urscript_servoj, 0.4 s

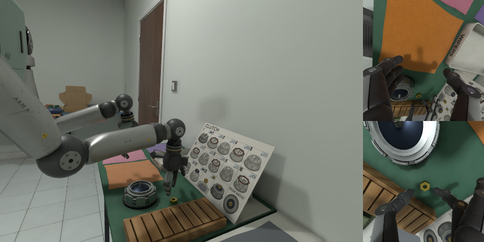R joints 26 -7 -21 72 21 -99 -45, 585 -70 65, -1 0 -100, 68 73 0, 40, tips 0 -30 145, 23 103 129, 0 28 146, -23 103 129. L joints 3 0 -6 114 -4 -105 -154, 503 187 135, 21 0 -98, 94 28 20, 86, tips 0 52 145, 23 -50 146, 0 -51 146, -23 -51 147. Torso joints 860. Base. Camera 296 -658 458, 46 86 -19, 89 -46 7
servoj([0.4502, -0.1283, -0.3713, 1.2481, 0.3683, -1.7250, -0.7925]) # right
rq_move(173) # right
set_thumb([0.000, -0.030, 0.145]) # right
set_index([0.023, 0.103, 0.129]) # right
set_middle([0.000, 0.028, 0.146]) # right
set_ring([-0.023, 0.103, 0.129]) # right
servoj([0.0512, -0.0041, -0.1123, 1.9882, -0.0701, -1.8265, -2.6835]) # left
rq_move(81) # left
set_thumb([0.000, 0.052, 0.145]) # left
set_index([0.023, -0.050, 0.146]) # left
set_middle([0.000, -0.051, 0.146]) # left
set_ring([-0.023, -0.051, 0.147]) # left
set_torso([0.860])
set_base([0.000, 0.000, 0.0000])

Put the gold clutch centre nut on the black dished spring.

servoj([0.4708, -0.1451, -0.3279, 1.1535, 0.3701, -1.6475, -0.7768]) # right
set_thumb([0.000, -0.031, 0.145]) # right
set_middle([0.000, 0.029, 0.146]) # right
set_ring([-0.023, 0.102, 0.129]) # right
set_thumb([0.000, 0.053, 0.145]) # left
set_base([0.000, 0.000, 0.0001])
